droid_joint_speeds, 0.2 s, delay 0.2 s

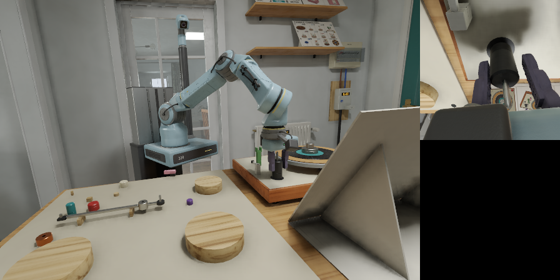R joints -16 59 -38 77 20 68 152, 679 -43 89, 0 0 -100, 33 94 0, 38. Torso joints 591. Base. Camera 968 -548 287, -73 65 -19, 67 74 -5

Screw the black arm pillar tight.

[0.29, -0.07, 0.51, -0.17, -0.48, -0.11, -1.59, 0.47, 0.000, 0.000, 0.000, 0.00]
